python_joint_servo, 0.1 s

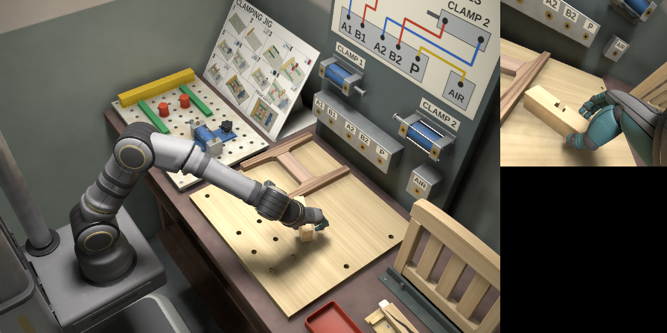R joints 12 26 -32 96 57 39 -44, 512 -255 67, 12 23 -97, 89 -46 0, 39, tips 13 14 104, 18 66 106, 3 65 106. Torso joints 394. Base. Camera -52 -812 1078, 40 58 -71, 82 -57 0
arm.servo_j([0.214, 0.451, -0.565, 1.668, 0.987, 0.681, -0.768])
arm.gripper.move(0.039)
arm.move_thumb(0.013, 0.014, 0.104)
arm.move_index(0.018, 0.066, 0.106)
arm.move_middle(0.003, 0.065, 0.106)
torso.move(0.394)
base.move(0.000, 0.000, 0.000)

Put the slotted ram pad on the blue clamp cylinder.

arm.servo_j([0.226, 0.460, -0.552, 1.680, 1.008, 0.667, -0.795])
arm.gripper.move(0.041)
arm.move_thumb(0.013, 0.012, 0.104)
arm.move_middle(0.003, 0.066, 0.106)
